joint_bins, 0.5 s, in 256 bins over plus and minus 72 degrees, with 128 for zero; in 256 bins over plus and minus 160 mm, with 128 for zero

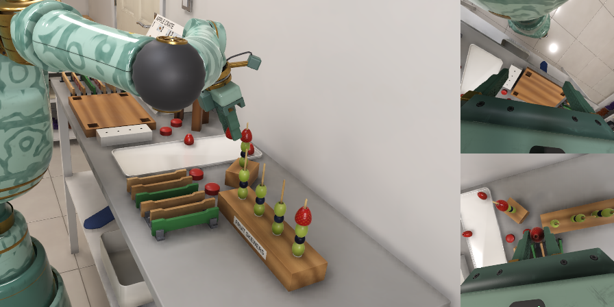R joints 107 91 -105 134 95 -92 -88, 384 -408 185, 36 -13 -92, -34 -94 0, 27. L joints 124 41 -92 143 147 -100 131, 255 138 282, 0 0 -100, 0 100 0, 110. Torso joints 365. Base. Camera -282 -969 548, 69 58 -43, 67 -74 8

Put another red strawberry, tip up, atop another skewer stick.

138 161 133 117 141 124 82 57 128 128 128 128 128 128 128 255 127 128 128 128
